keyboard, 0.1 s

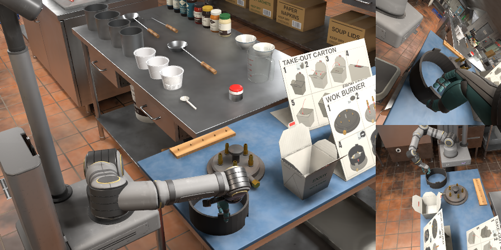R 57 936 942, 1 100 -9, -13 9 99, 28, tips 13 19 105, 20 60 106, 5 60 105. Base. Camera 1906, -3 55 83, 100 5 0

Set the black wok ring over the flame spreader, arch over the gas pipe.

> f7 x7 thumb 0 3 0 index 0 -3 0 middle 0 -2 0
